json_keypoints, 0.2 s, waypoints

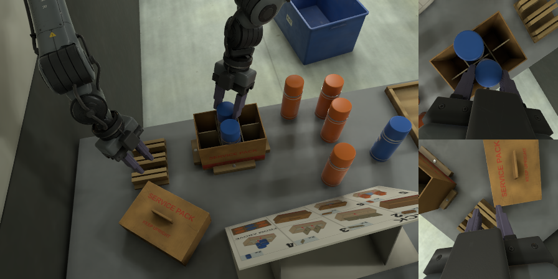R 650 -308 145, 21 27 -94, 78 -62 0, 30. L 533 -74 148, 27 -27 -92, -70 -71 1, 50. Base. Camera 1050 -126 819, -54 -1 -84, 14 98 -10
{"right": {"points": [624.5, -340.2, 257.7, 630.0, -292.1, 145.0, 669.4, -323.3, 144.9]}, "left": {"points": [500.7, -41.7, 259.3, 508.1, -99.2, 148.6, 557.4, -49.5, 148.2]}, "base": [0.0, 0.0, 0.000]}

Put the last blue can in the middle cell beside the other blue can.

{"right": {"points": [624.1, -340.3, 258.0, 629.5, -292.3, 145.3, 668.9, -323.5, 145.1]}, "left": {"points": [501.5, -42.1, 267.8, 504.3, -102.3, 156.6, 561.1, -46.0, 156.3]}, "base": [-0.1, 0.0, 0.000]}
